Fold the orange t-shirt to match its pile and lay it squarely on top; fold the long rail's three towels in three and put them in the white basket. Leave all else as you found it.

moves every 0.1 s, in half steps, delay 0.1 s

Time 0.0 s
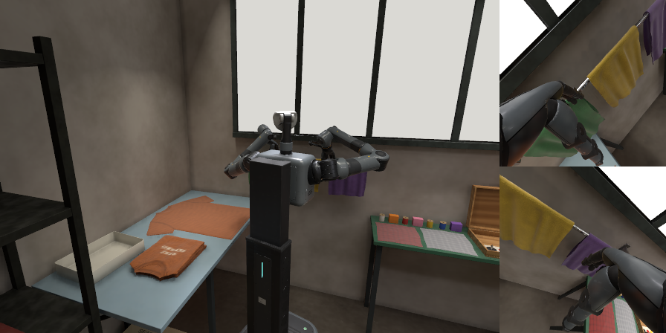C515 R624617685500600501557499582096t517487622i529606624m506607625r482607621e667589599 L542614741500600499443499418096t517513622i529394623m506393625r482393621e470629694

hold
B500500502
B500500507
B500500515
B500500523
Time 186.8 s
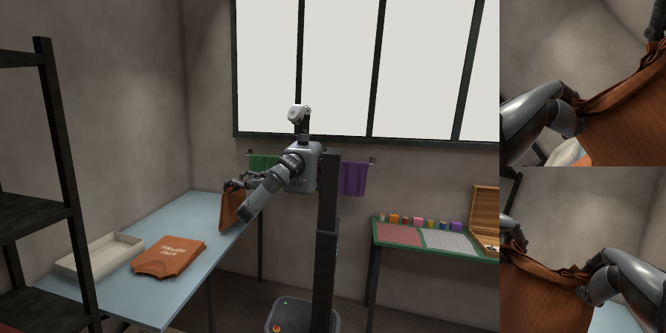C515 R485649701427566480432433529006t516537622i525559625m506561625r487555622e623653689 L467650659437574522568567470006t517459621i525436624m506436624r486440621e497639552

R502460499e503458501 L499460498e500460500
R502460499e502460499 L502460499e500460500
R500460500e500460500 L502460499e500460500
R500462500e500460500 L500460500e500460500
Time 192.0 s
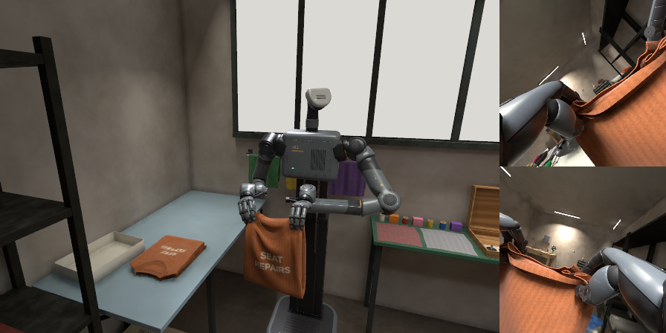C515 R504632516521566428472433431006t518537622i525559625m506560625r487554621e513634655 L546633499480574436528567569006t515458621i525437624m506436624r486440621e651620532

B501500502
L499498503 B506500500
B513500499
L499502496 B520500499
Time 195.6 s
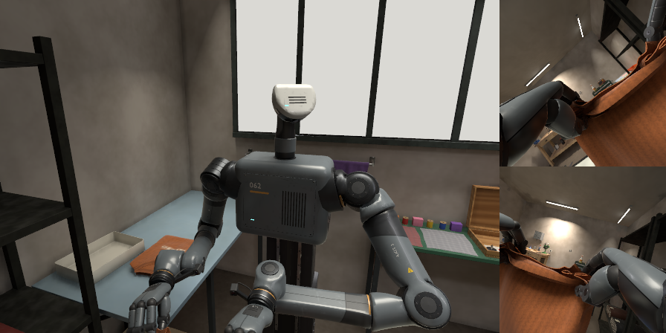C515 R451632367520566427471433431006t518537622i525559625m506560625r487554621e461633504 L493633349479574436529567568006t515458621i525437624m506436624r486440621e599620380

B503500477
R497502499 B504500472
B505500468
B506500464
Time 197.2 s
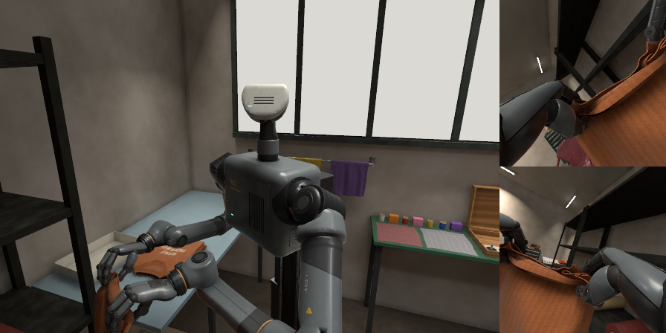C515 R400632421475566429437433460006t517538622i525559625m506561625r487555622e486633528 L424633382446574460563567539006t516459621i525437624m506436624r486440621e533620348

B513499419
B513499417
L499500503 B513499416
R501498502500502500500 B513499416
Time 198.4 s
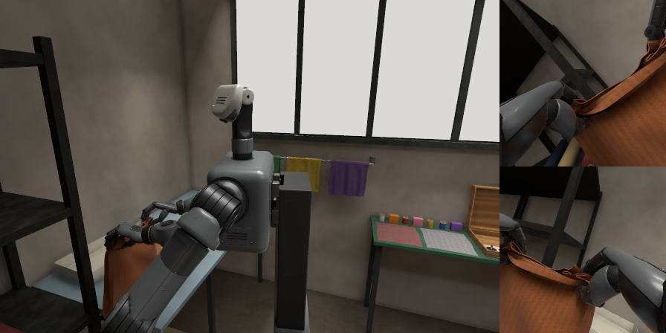C515 R395632515432566467427433516006t515538622i525559625m506561625r487555622e530633530 L384633470434574509573567484006t517459621i525436624m506436624r486440621e439620369

B512498423
B512498425
B511498427
B511498429
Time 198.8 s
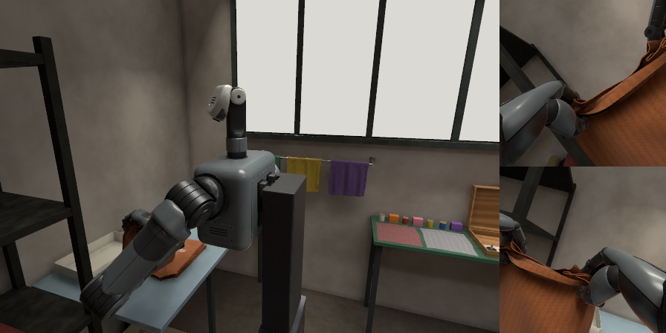C515 R410632544426566486434433535006t514538622i525559625m506561625r487555622e546633522 L388633504438574526566567465006t517459621i525436624m506436624r486440621e411620395

B510498432
B510498435
B509499439
R499500498 B509499442
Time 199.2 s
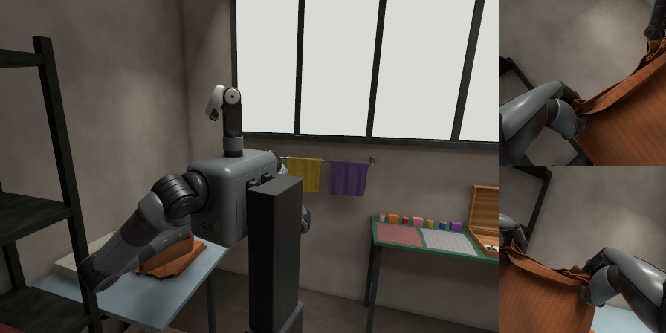C515 R424632562425566500441433546006t514538622i525559625m506561625r487555622e553633516 L395633526444574537558567454006t517459621i525436624m506436624r486441621e399620412

B508499445
B507499449
B507499454
L501498497 B506499457
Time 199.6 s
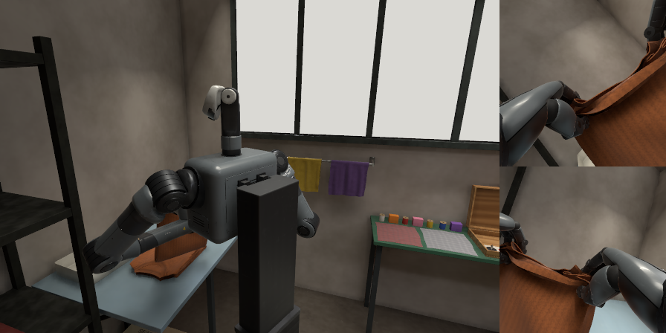C515 R439632575426566512450433555006t514538622i525559625m506561625r487555622e559633508 L405633544451574546550567445006t517459621i525436624m506436624r486441621e390620432

B505499462
B505499466
R499498498 B504499471
L499500498 B503499476
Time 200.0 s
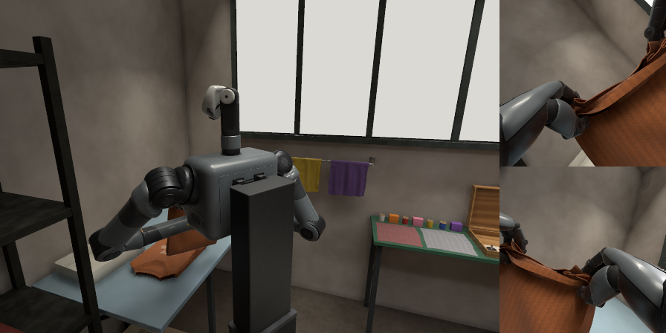C515 R451632582428566521456433560005t514538622i525559625m506561625r487555622e563633502 L414633556457574551543567439006t518459621i525436624m506436624r486441621e386620447

Ri499485494 B502499481
L499498498 B502499486
L499498496 B501499491
R500500500500498500500
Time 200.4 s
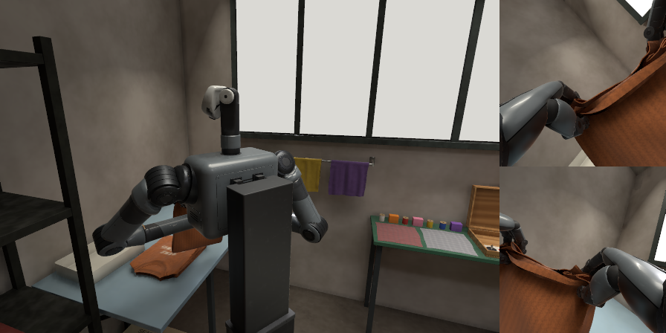C515 R457632585429566524460433563005t514538622i525559625m506561625r487555622e564634499 L418633561459574553540567437006t518459621i525436624m506436624r486441621e385620455

hold
hold
B500500500
hold
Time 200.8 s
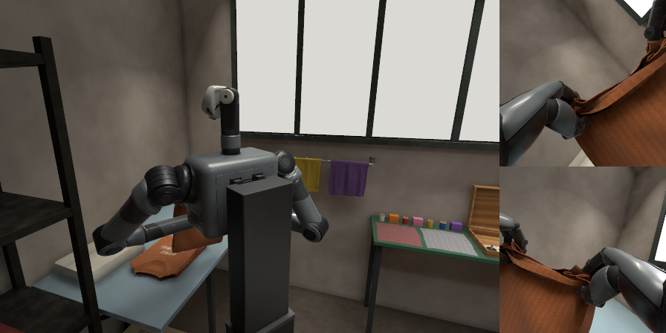C515 R457632585429566524459433562005t514538622i525559625m506561625r487555622e565633499 L418633560459574553540567437006t518459621i525436624m506436624r486441621e385620455

hold
hold
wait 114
R496494501500504500500 L494494507500504500500
R493488503497508499500 L486488514497508499500
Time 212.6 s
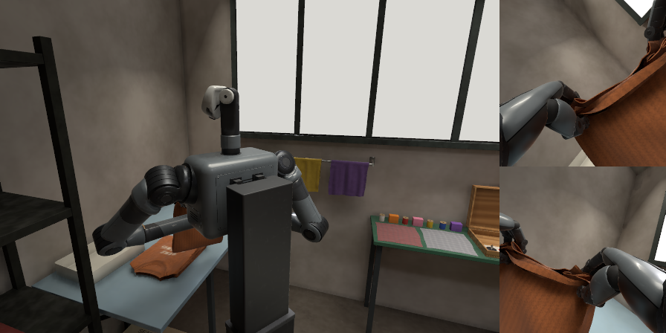C515 R457632585429566524459433562005t514538622i525559625m506561625r487555622e565633499 L418633561459574553540567437006t518459621i525436624m506436624r486441621e385620455

R489482504497512499500 L480482521497512499500
R485478506497514499500 L476480526497514499500
R484474508495516498500e440520482 L470476533495516498500
R483472511495518498500e441518492 L468470540495518498500
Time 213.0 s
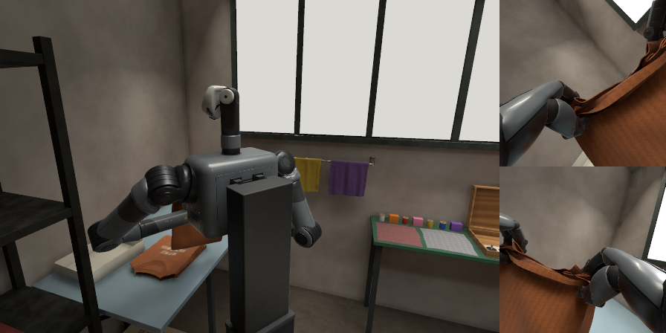C515 R454628587432567529465435568005t514538622i525559625m506561625r487555622e552638494 L414629566465576555534565432006t518459621i525436624m506436624r486441621e379614455

R482472513495520498500e442516501 L469472542495520498500
R480470514496520500500e443514509 L467472543495520498500m500507498
R478468515496518500500e446512516 L467468543497518497500
R476472516497518497500e449512524 L467468543497518499500
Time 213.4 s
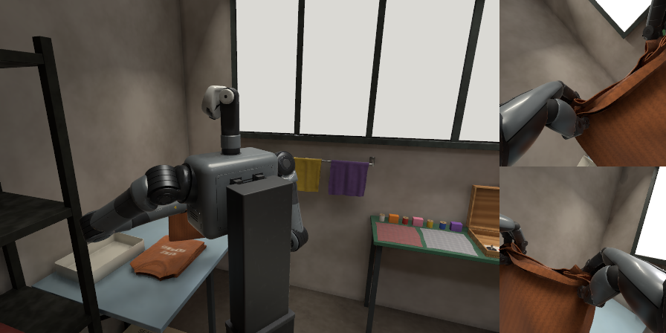C515 R451622590437569535474438574005t513538622i525559625m506561625r487555622e543641495 L408624575474579556526562426006t518459621i525436624m506437624r486441621e375607455

R477470517497518497500e452510531 L468470544496518500500t502481492i499513495
R477470517495518498500e457506538 L468470546495518498500r500501500
R477470517496518500500e461504543 L468470546495518498500
R475472518497518499500e461504549 L468470546496518500500
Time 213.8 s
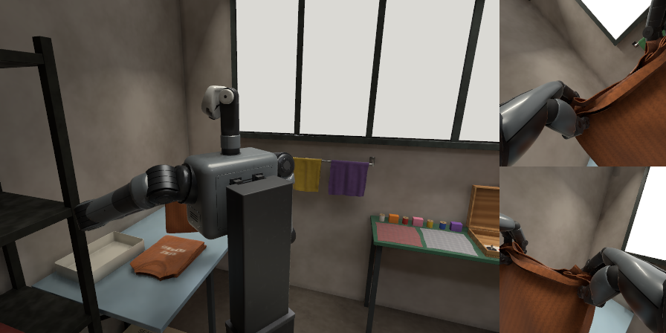C515 R446616594443571541483441579005t513538622i525559625m506561625r487555622e532643501 L401617585482581556516559421005t518458621i525436624m506437624r486441621e371598459

R475470518496518500500e461500554 L468468546496518500500
R475470518496518500500e462496557 L470470546496518500500
R474472521496518500500e463492559 L471472547496518500500
R474472521496516500500e463490561 L471470547496518500500
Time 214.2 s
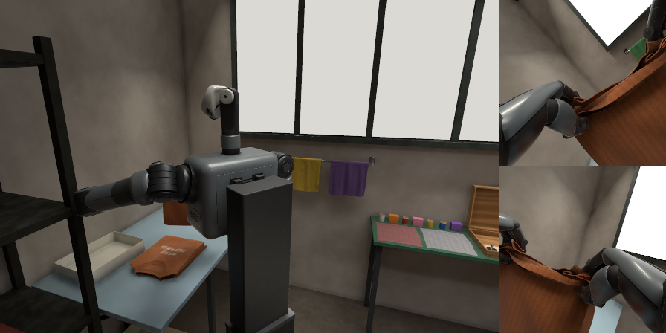C515 R440610598449573546495444583005t513538622i525559625m506561625r487555622e524643513 L395611595490583555505556417005t519458622i525436624m506437624r486441621e368589464

R474472521496516500500e463486561 L471470547496516500500
R474472523496516500500e462482562 L472470549496516501500
R473472523496516500500e462478562 L474470549496516501500
R472472521496516501500e463474559 L476472548496516500500
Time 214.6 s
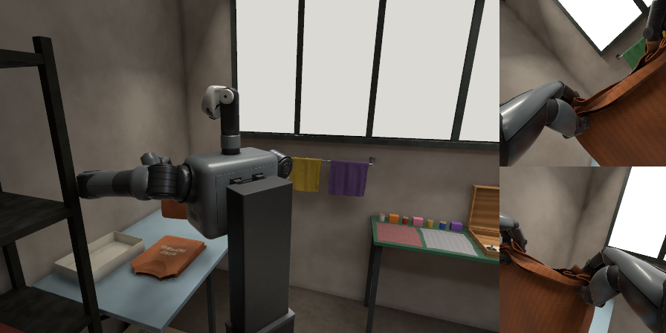C515 R435604603456575550506447585005t513538622i525559625m506561625r487555622e515640527 L389605606497585553494553415005t519458622i525436624m506437624r486441621e368576472

R472474521498514501500e466472556 L477472545496514500500
R476476520497512499500e468470551 L480474542496514500500
R481478518496510500500e473472540 L488482537497512499500
R486482514498508501500e480476531 L483478528500506500500
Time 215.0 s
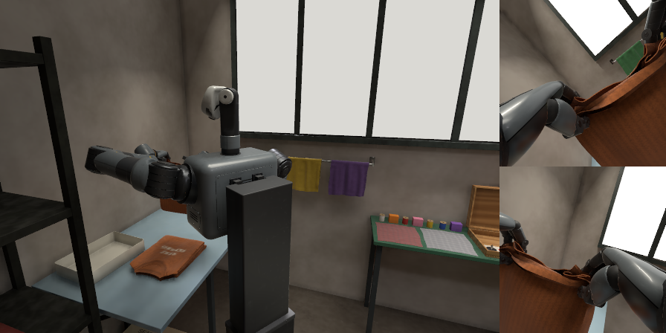C515 R428598609462576552516450585005t513538622i525559624m506562625r487555622e506633541 L384600617505587550483550415005t519458622i525436624m506437624r486441621e378548487

R487486511498508501500e484480525 L481478522499504503500
R486486509498508501500e483480524 L480478521499504503500
R483484511498508501500e483478528 L481486524498506501500e537504540
R478482515497508499500e481470535 L478486532496510501500e535530547
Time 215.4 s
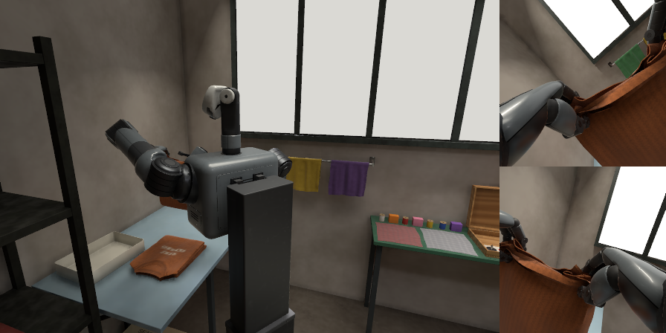C515 R426595612464577553521451585005t513539622i525559624m506562625r487555622e503629545 L381596622506587549480549415005t519458622i525436624m506437624r486441621e388539495

R477482517497510499500e479466536 L479484534496510501500e534550549
R481484518498508501500e482470531 L484484532497508499500
R489488511498506501500e488478520 L493488522497506499500
hold
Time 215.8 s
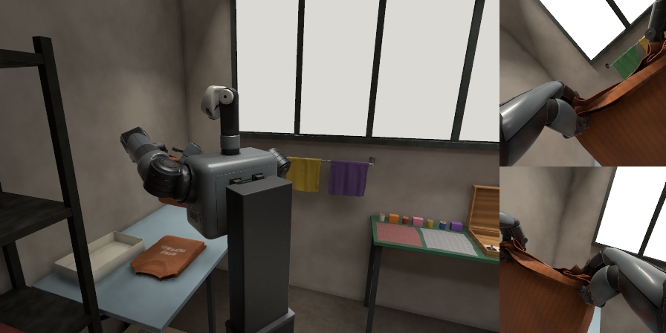C515 R421591615468578554526452584005t513539622i525559624m506562625r487555622e499622553 L376593629509588546474547416005t519458622i525436624m506437624r486441621e395548505

R501496497
L500496496
hold
hold
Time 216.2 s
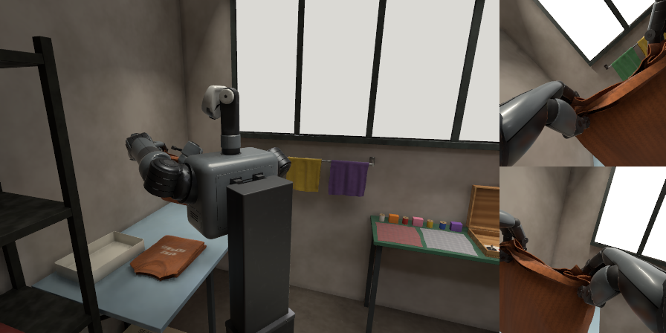C515 R420590616468578554528453584005t513539622i525559624m506562625r487555622e498621554 L377592630510588546472547416005t519458622i525436624m506437624r486441621e397552507

hold
hold
L500498500
hold
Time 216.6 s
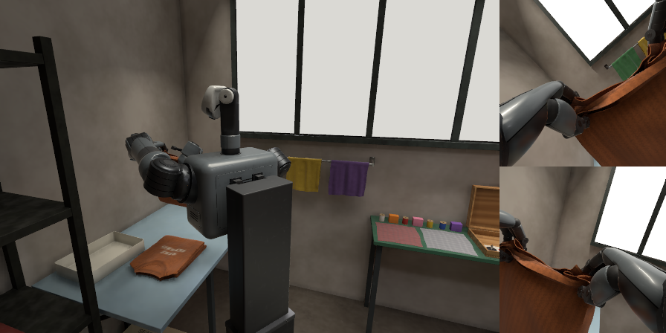C515 R420591616468578554527453584005t513539622i525559624m506562625r487555622e498621554 L377592630510588546473547416005t519458622i525436624m506437624r486441621e397552507

hold
hold
hold
hold
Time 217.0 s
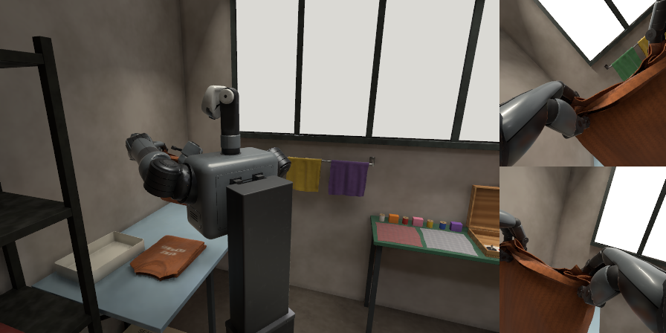C515 R420590616468578554527453584005t513539622i525559624m506562625r487555622e498621554 L377592630510588546473547416005t519458622i525436624m506437624r486441621e397552507

hold
hold
R501502497 L501502497
R501512497e500514500 L499512498e497516499
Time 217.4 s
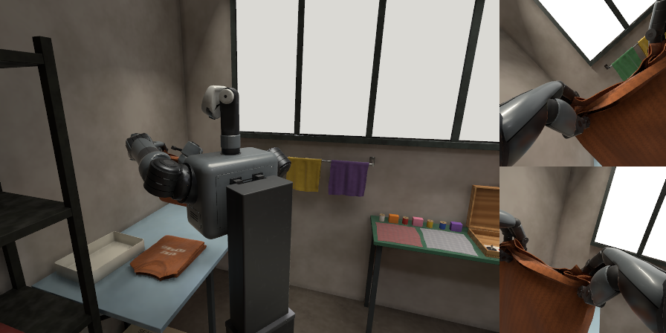C515 R420590616468578554527453584005t513539622i525559624m506562625r487555622e498621554 L377592630510588546473547416005t519458622i525436624m506437624r486441621e397552507

R502524499e498528501 L500524500e497532499
R501536502e498538501 L500536500e500538500
R500544500e500542500 L500542500e500540500
R500552500e504546499 L502550499e498546501
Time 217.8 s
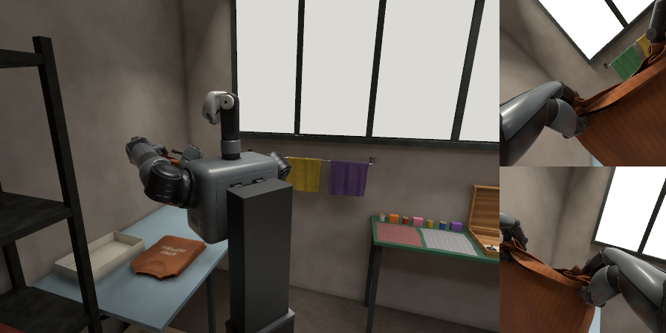C515 R420596616468578554527453584005t513539622i525559624m506562625r487555622e498626554 L377597630510588546473547416005t519458622i525436624m506437624r486441621e397558507

R502550499e504546499 L502550499e498548501
R501542497e500542500 L502542499e500542500
R501542497e499542498 L502542499e500542500
R502538499e500540500 L499538498e500540500
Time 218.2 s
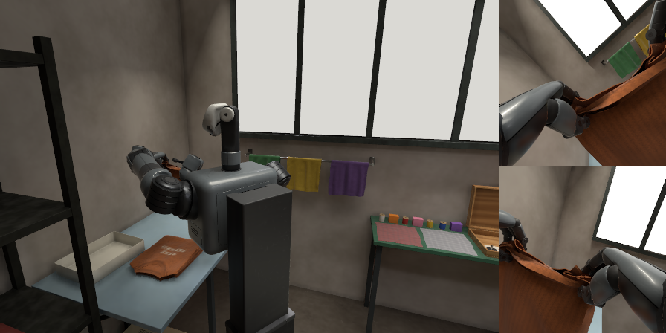C515 R420607616468578554527453584005t513539622i525559624m506562625r487555622e499636553 L377608630510588546473547416005t519458622i525436624m506437624r486441621e396568507

R502538499e500540500 L499538498e500540500
R500540500e500540500 L500538500e500540500
R500540500e500538500 L502538499e500540500
R501534497e498538501 L502534499e500536500
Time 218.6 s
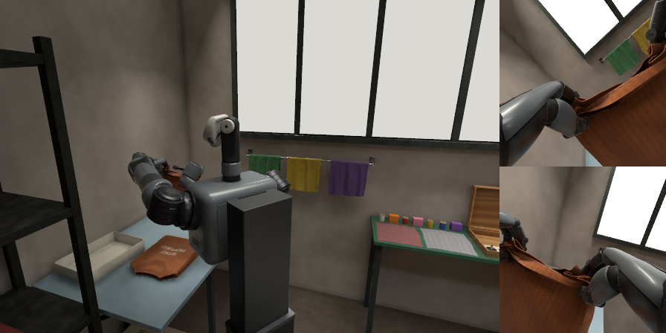C515 R420616616468578554527453584005t513539622i525559624m506562625r487555622e499645553 L377617630510588546473547416005t519458622i525436624m506437624r486441621e396577507

R501536497e498540501 L499536498e500538500
R502540499e500540500 L499540498e500542500
R500540500e500540500 L500540500e500542500
R500538500e500538500 L500538500e500540500
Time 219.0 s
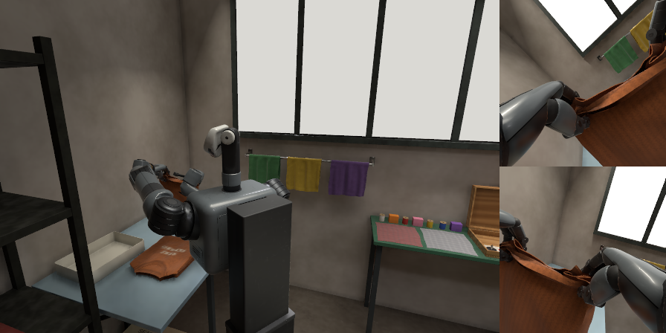C515 R420625616468578554527453584005t513539622i525559624m506562625r487555622e499654553 L377626630510588546473547416005t519458622i525436624m506437624r486441621e396586507

R502536499e498538501 L500534500e500536500
R501536497e500540500 L501536497e500538500
R501536497e498540501 L501536497e500538500
R500530500e495536504 L499528498e500536500
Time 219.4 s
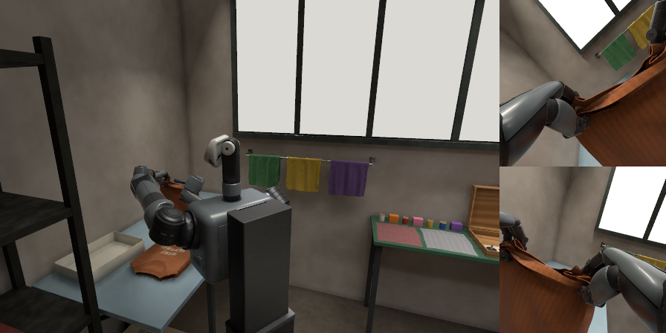C515 R420634616468578554527453584005t513539622i525559624m506562625r487555622e499665553 L377636630510588546473547416005t519458622i525436624m506437624r486441621e396597507

R500518500e495526504 L500518500e502528499
R502506499 L500508500
hold
hold
